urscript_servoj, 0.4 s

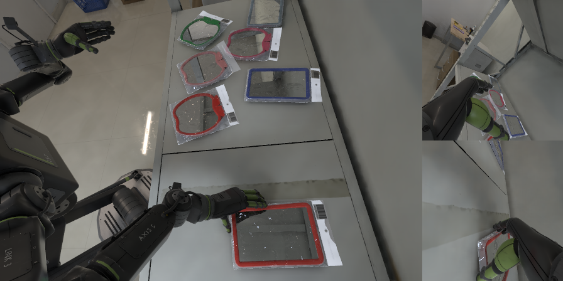R joints -10 118 -29 121 24 -44 74, 381 -544 13, -1 -53 -85, 100 -7 3, 96, tips 15 -12 123, 21 106 124, 4 107 125, -13 107 122, -28 104 102. L joints 57 35 -38 142 20 -91 134, 462 75 290, 59 -78 -20, -79 -61 3, 96, tips 15 12 123, 21 -106 124, 4 -106 125, -13 -107 122, -28 -104 102. Torso joints 281. Camera 344 -623 648, 20 44 -88, 69 -70 -19
servoj([-0.1701, 2.0515, -0.5025, 2.1121, 0.4177, -0.7601, 1.2854]) # right
rq_move(0) # right
set_thumb([0.015, -0.012, 0.123]) # right
set_index([0.021, 0.106, 0.124]) # right
set_middle([0.004, 0.107, 0.125]) # right
set_ring([-0.013, 0.107, 0.122]) # right
set_little([-0.028, 0.104, 0.102]) # right
servoj([0.9980, 0.6053, -0.6566, 2.4866, 0.3567, -1.5912, 2.3317]) # left
rq_move(0) # left
set_thumb([0.015, 0.012, 0.123]) # left
set_index([0.021, -0.106, 0.124]) # left
set_middle([0.004, -0.106, 0.125]) # left
set_ring([-0.013, -0.107, 0.122]) # left
set_little([-0.028, -0.104, 0.102]) # left
set_torso([0.281])

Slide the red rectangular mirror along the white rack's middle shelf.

servoj([-0.0992, 2.0638, -0.6704, 1.9307, 0.3712, -0.5480, 1.3012]) # right
set_middle([0.004, 0.106, 0.125]) # right
servoj([0.9985, 0.6046, -0.6569, 2.4863, 0.3561, -1.5922, 2.3317]) # left
